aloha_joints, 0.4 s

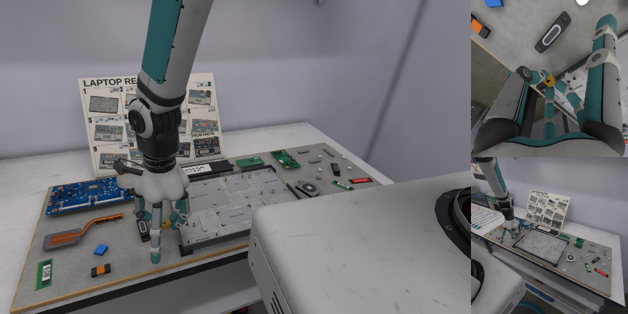R joints -38 44 112 1 24 125, 437 294 67, 0 1 -100, 2 -100 -1, 19, tips 0 -17 147, 99 -32 141, 10 14 147, -10 14 147, -89 -29 145. Torso joints 778. Base. Camera -6 292 501, 81 -27 -52, -29 -96 5
[-0.656, 0.767, 1.950, 0.014, 0.418, 2.190, 0.12, 0.000, -0.017, 0.147, 0.099, -0.032, 0.141, 0.010, 0.014, 0.147, -0.010, 0.014, 0.147, -0.089, -0.029, 0.145, 0.778, 0.000, 0.000, 0.000]

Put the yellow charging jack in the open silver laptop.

[-0.560, 0.807, 1.928, 0.014, 0.402, 2.059, 0.02, 0.000, -0.009, 0.143, 0.100, -0.032, 0.140, 0.006, 0.008, 0.144, -0.006, 0.008, 0.144, -0.089, -0.029, 0.145, 0.778, 0.000, 0.000, 0.000]
